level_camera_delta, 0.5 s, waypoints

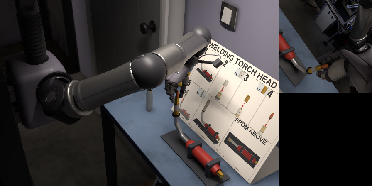R 114 720 983, 1 100 1, -78 1 -62, 12, tips 12 22 104, 13 57 106, 5 37 62, -8 34 55. Base. Camera 894, 0 58 81, 100 1 0

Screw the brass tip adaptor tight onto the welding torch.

R499499498499346501499t500500500i500500500m500499500r500500500 B500500500
